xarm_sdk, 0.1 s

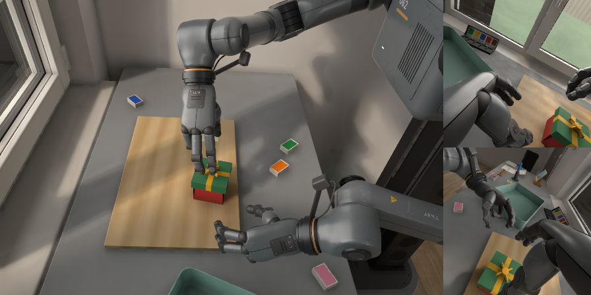R 544 165 148, -20 2 -98, 21 98 -2, 95, tips 17 -9 123, 29 103 125, 6 103 125, -13 40 66. L 494 298 86, 42 -74 -52, -83 -55 12, 57, tips 17 -10 124, 27 -84 125, 6 -83 124, -13 -40 67. Base. Camera 570 688 653, -6 -72 -69, -100 3 6
right.set_servo_cartesian([544.2, 164.9, 148.0, -178.9, -11.5, 167.7])
right.set_gripper_position(844)
right.move_thumb(16.6, -8.9, 122.8)
right.move_index(28.7, 103.0, 124.5)
right.move_middle(5.6, 102.8, 124.9)
right.move_ring(-13.1, 40.3, 66.3)
left.set_servo_cartesian([494.3, 298.5, 86.0, 167.5, -57.7, -45.8])
left.set_gripper_position(502)
left.move_thumb(16.7, -10.2, 123.8)
left.move_index(26.9, -83.5, 125.1)
left.move_middle(5.6, -83.3, 124.5)
left.move_ring(-13.1, -40.0, 67.2)
base.move(0.0, 0.0, 0.0)

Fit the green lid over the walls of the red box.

finish()
